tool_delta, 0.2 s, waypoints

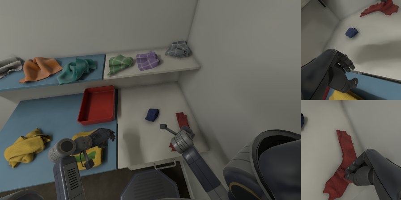R 173 664 233, -4 100 -4, 61 6 79, 0, tips 15 40 125, 22 52 126, 3 49 125, -12 46 122, -28 48 109. L -229 639 202, 6 100 7, -64 9 -76, 23, tips 15 -28 124, 21 -66 125, 4 -66 125, -12 -66 121, -28 -68 109. Base. Head -10 52. Camera 1490, 0 79 61, 100 0 0

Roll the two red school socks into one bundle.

R499507496500500500501t506544474i496473487m502490494r500500500l500500500 L500500499500500500501t500500500m500501500r500500500l501500500 B500500500
